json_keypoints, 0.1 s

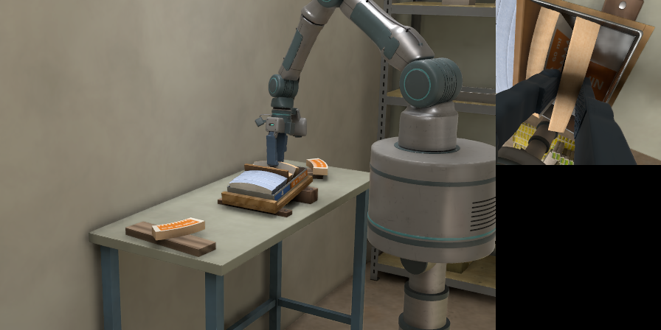R 559 68 113, -11 17 -98, 32 -93 -20, 23. Camera -1168 1606 704, 75 -61 -25, -63 -77 1
{"arm": {"points": [571.6, 47.7, 230.1, 552.0, 88.1, 116.7, 565.8, 48.2, 108.3]}}

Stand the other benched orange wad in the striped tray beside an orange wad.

{"arm": {"points": [571.0, 47.9, 227.2, 555.2, 77.5, 111.6, 561.6, 59.0, 107.7]}}
